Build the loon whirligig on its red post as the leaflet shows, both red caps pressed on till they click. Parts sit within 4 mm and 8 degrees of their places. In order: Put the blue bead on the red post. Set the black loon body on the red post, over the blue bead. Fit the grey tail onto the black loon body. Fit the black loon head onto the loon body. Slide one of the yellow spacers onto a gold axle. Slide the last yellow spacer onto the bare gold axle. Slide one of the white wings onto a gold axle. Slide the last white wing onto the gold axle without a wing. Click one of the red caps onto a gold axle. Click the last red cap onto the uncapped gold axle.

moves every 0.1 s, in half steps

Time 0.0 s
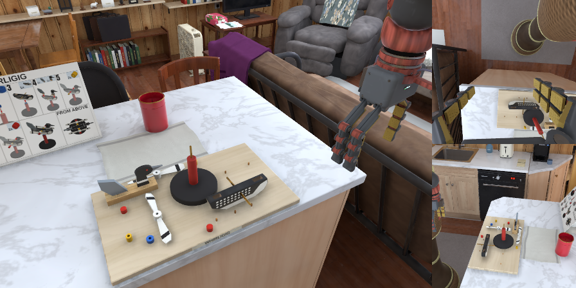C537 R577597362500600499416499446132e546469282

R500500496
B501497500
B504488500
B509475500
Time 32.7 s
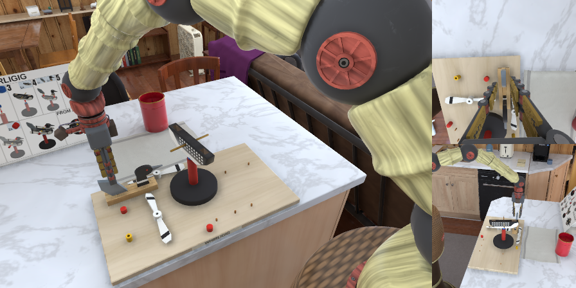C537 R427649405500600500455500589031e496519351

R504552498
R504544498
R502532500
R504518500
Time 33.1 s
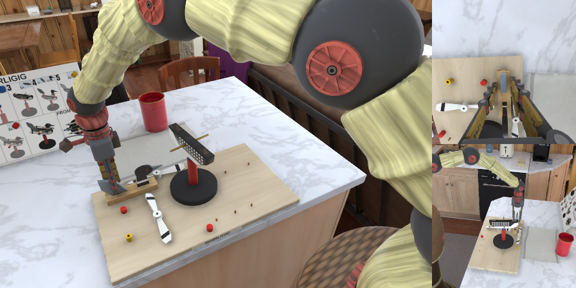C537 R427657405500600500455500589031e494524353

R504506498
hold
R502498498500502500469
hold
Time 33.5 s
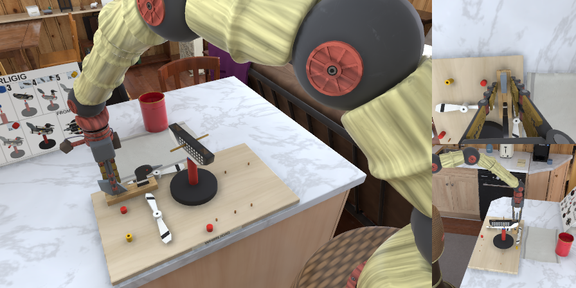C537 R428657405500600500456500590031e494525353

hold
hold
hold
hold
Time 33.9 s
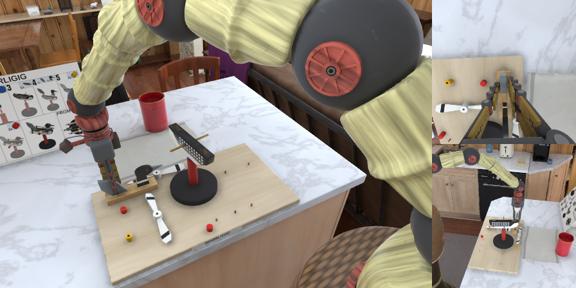C537 R427657405500600500456500590017e494525353

hold
hold
hold
hold
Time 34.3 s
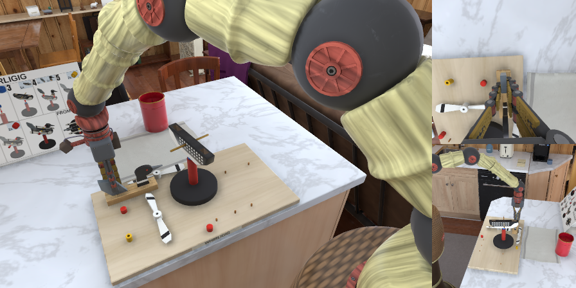C537 R427657405500600500456500590011e494525353

hold
hold
R504474498
R506444498
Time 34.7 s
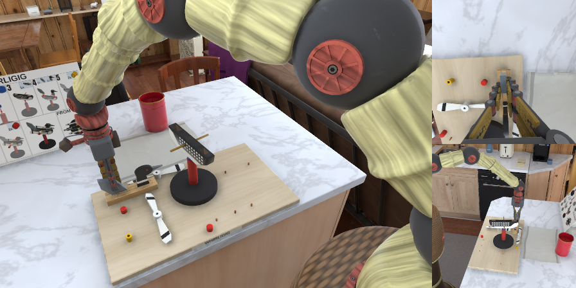C537 R427654405500600500456500590011e494524352

R510414498500494500500
R520408496500484500500
R530414499500474500500
R540428497500466498500
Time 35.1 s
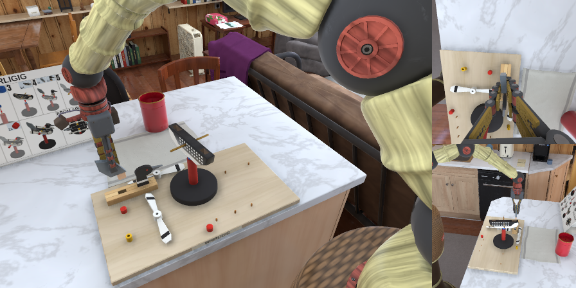C537 R432636405499600501444499583011e500511349

R546442497498462498500
R548450499500460500500
R552456499500460500500
R556458497500460498500
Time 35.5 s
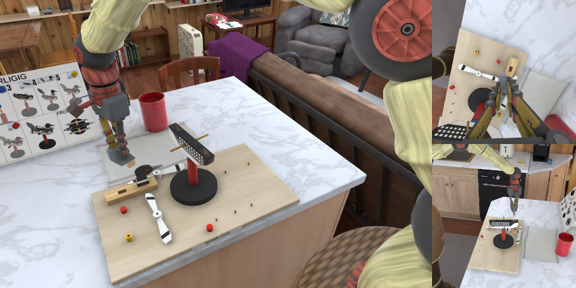C537 R441626404499600500423499564011e508500346

R556458497500460498500
R556460497500462498500
R556460497500462500500
R556462497500460500500
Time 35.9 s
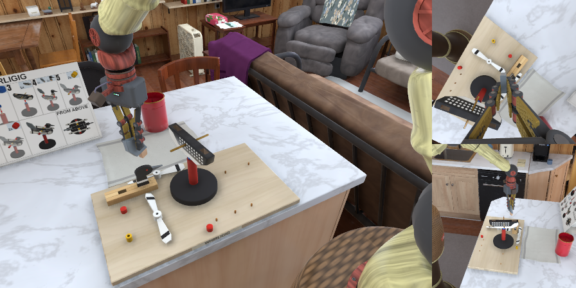C537 R452617404499600501408499540011e516492343

R556462499500460498500
R554462497500460498500
R554460497500462498500
R556460497500462498500
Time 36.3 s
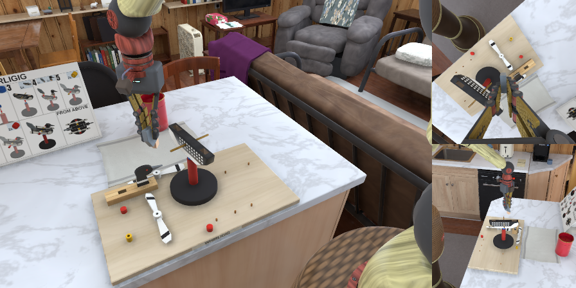C537 R463609403499600501401499513011e525484339

R556460497500460498500
R558462497498460500500
R556464499498460500500
R556468499500462500500
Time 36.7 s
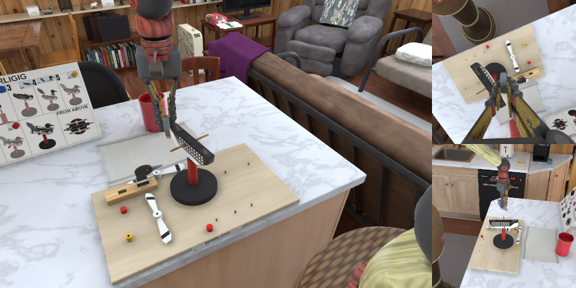C537 R474601403499600500401499484011e533478336

R556476499500462498500
R558484497500460498500
R558496499500460498500
R556506499502462500500
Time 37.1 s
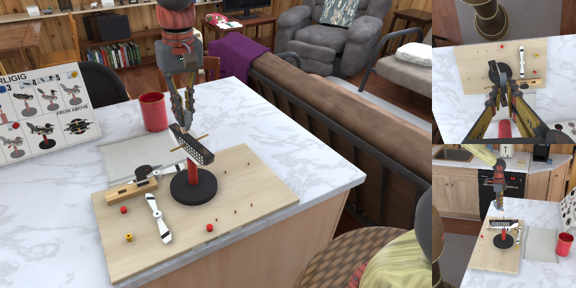C537 R486598403499600500410499457011e540474332

R552516501500466500500
R546522501500470500500
R530528501500482498500
R516528498500490498500
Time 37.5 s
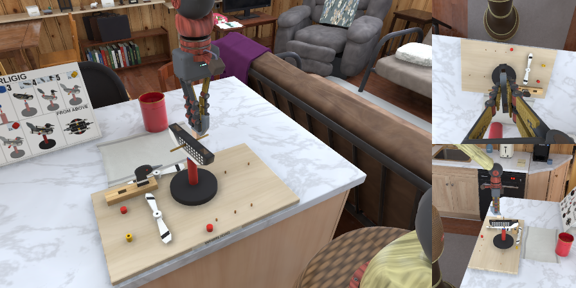C537 R493603403499600500419499442011e543474332

R506522498
R504514498
R504508498
hold
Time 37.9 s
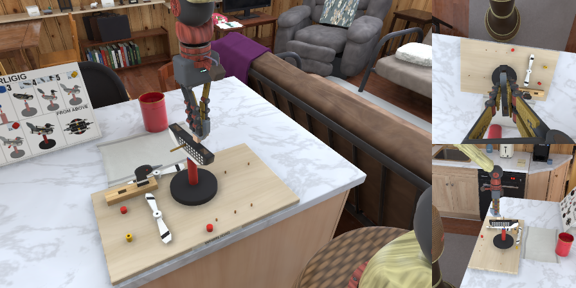C537 R493606403500600500419500441011e542475333

R506502500
hold
hold
hold
hold
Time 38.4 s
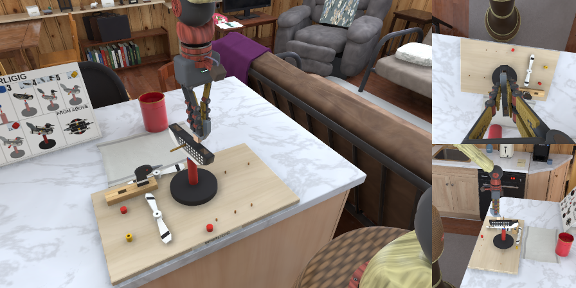C537 R493606403500600500419500441011e542475334

R514504482
R527506467500500498500
R527506465
R519502474500500498500
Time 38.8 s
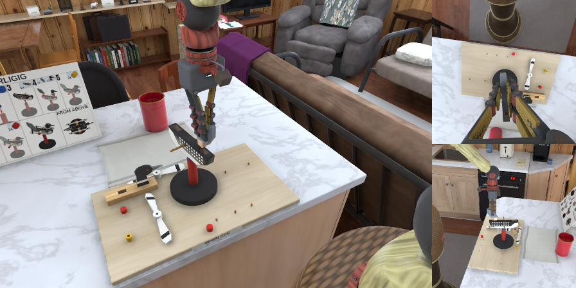C537 R497606398500600500419500441011e544473330

R512504484
R508504492
hold
hold
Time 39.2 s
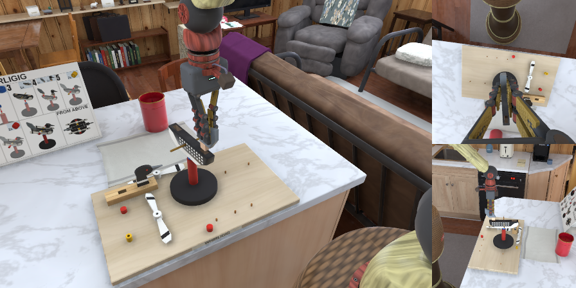C537 R498607396501600500419501441011e545473329

hold
hold
R502504496
R502510498
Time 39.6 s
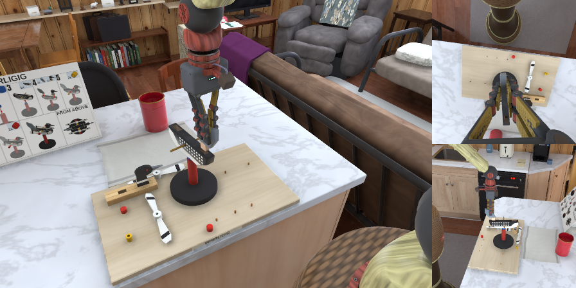C537 R498607396501600500419501441011e545473329

R502514498
R504512500
R504510498
R504510498
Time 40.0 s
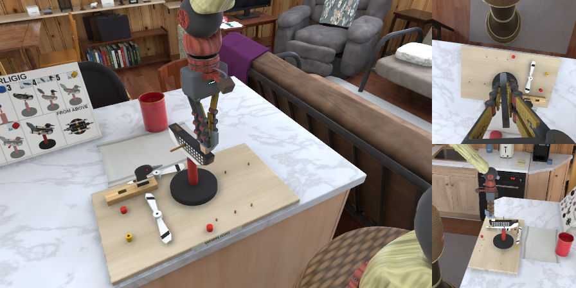C537 R498609396501600500419501441011e544474330

R504512498
R504512500
R504512500
R504512500
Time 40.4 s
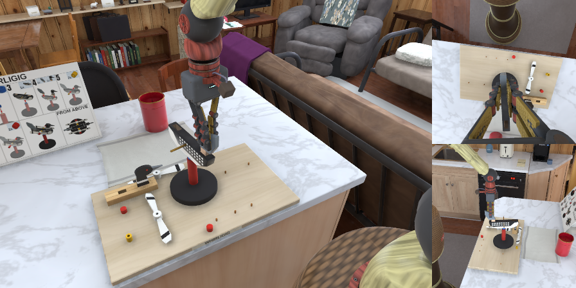C537 R498612396501600500419501441011e544475331

R504512498
R504510498
R504510498
R504510498
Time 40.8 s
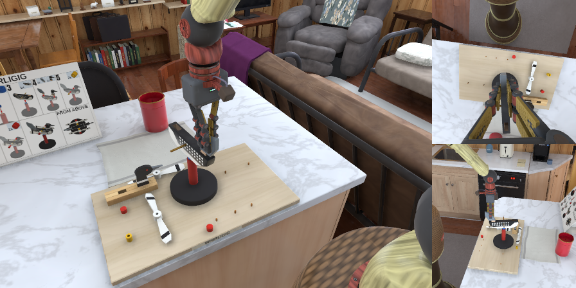C537 R498613396501600500419501441011e543475332

R504508498
hold
hold
R504502498
R504502498500500498521
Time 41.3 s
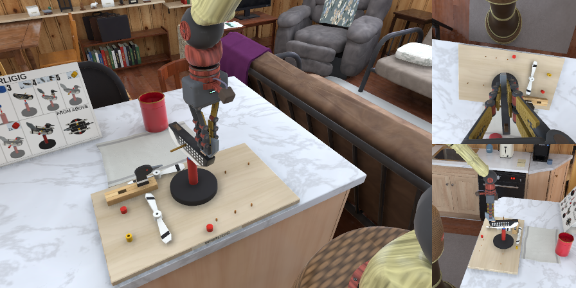C537 R498614396501600500419501441011e543475332

hold
hold
hold
hold
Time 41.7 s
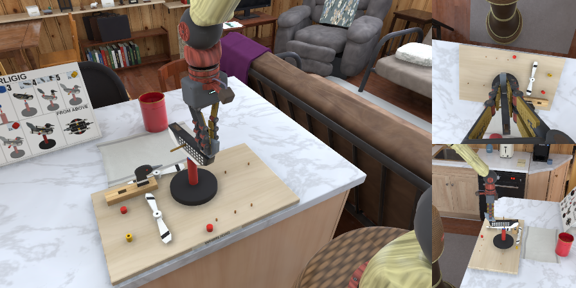C537 R498614395502600500419502441015e543476332

hold
hold
hold
R502496500
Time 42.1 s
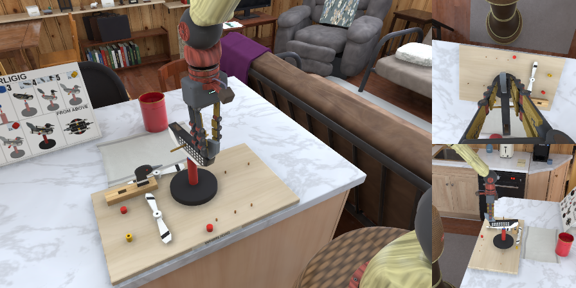C537 R498614395502600500419502441032e542476332

R502474500500500502500
R502448500
R502426500500504502500
R498420502500512500500
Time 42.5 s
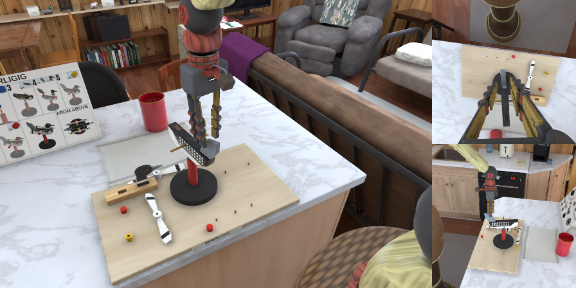C537 R498605396501600500419501442032e546472328

R490440508500524500500
R482468514500532500500
R480490516500538500500
R480496516500540500500
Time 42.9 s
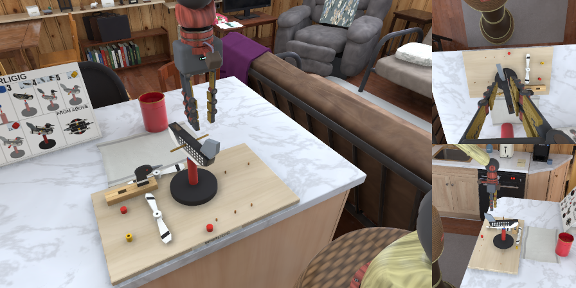C537 R494596398501600500408501460032e546471327

R482498514500540502500
R484498512500538502500
R484498512500538502500
R480502514500538500500
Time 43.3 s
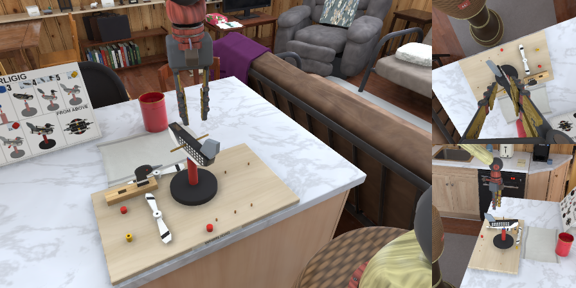C537 R490595401501600500401501487032e543472329

R474510515500540500500
R468516519500540502500
R466524519500538502500
R463526521502538502500
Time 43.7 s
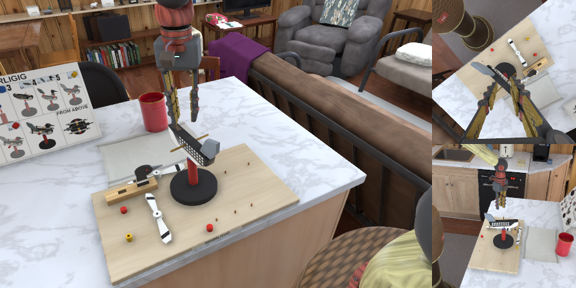C537 R483598405501600499401501515032e538476334

R461530521502538502500
R461534521500538502500
R460540519500538502500
R456546517502540500500
